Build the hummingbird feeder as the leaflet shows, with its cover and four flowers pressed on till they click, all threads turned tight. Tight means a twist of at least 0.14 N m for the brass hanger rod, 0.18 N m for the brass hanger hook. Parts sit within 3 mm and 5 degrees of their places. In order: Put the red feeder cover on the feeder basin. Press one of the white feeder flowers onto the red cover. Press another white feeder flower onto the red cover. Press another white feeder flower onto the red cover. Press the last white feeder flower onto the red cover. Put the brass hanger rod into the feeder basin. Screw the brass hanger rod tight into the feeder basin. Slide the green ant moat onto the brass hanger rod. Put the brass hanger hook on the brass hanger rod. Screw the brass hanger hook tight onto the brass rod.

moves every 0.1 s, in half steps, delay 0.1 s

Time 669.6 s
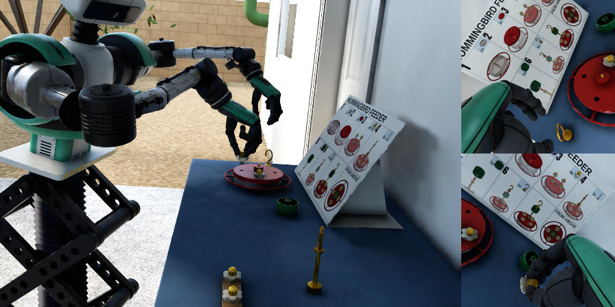C516 R515578534507600501599493509007t515533624i524554626m506555625r490543556l478542551e452544454 L532575618500600500419500559034t515478625i523429626m506428626r490460566l479461560e442533677

R503532630501494498500t500512496m500494497e551512603
R504538626501494498500i498494498e540514604
R503544612t501512496m499493497e528518596
R502544595503496500500e518518582
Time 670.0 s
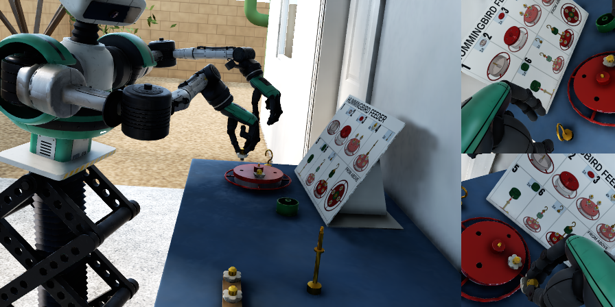C516 R516585562507600500599493513007t515533624i523554626m506555625r490543556l478542551e464546477 L532575618500600500419500559034t515478625i523429626m506428626r490460566l479461560e442533677

R502544568503496500500
R501540541501496498500
R501524517
R499508504t500510497i499495498m500495497
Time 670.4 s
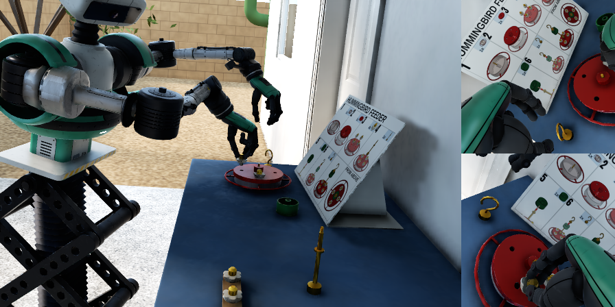C516 R517593577506600501599494515006t515533624i523554626m505555625r490543556l478542551e466550491 L532575618500600500419500559034t515478625i523429626m506428626r490460566l479461560e442533677

Rt500508498i500496498m500496498
hold
hold
hold
